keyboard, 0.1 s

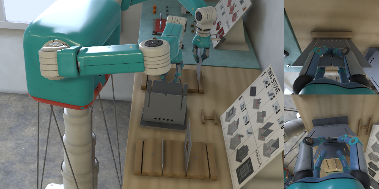R 154 847 1428, -1 100 0, 54 0 -84, 45, tips 0 -29 123, 29 0 123, 0 29 123, -29 0 123. L 303 899 1668, 0 100 0, 68 0 -73, 0, tips 0 8 122, 9 0 122, 0 -6 123, -6 0 123. Base. Camera 1021, 3 55 84, 100 -5 0

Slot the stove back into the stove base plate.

R> d4 r1 s21 e6 L> a2 r24 s5 x1
